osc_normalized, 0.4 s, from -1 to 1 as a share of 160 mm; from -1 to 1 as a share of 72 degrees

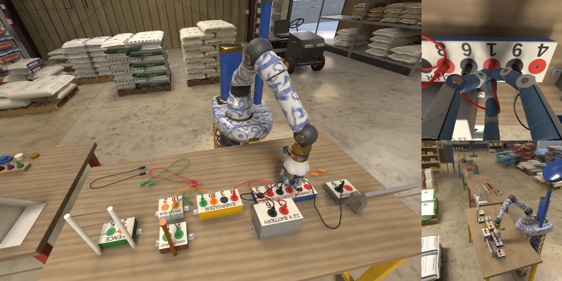R 529 97 80, 0 0 -100, 47 88 0, 2, tips 0 -9 147, 8 4 147, -8 4 147. Base. Camera 1004 -273 714, -80 8 -60, 14 99 -6

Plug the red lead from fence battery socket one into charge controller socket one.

[0.001, 0.001, 0.011, 0.000, 0.000, 0.000, 0.76, 0.000, -0.130, 0.029, 0.128, 0.079, 0.042, -0.128, 0.073, 0.043, 0.000, 0.000, 0.000]
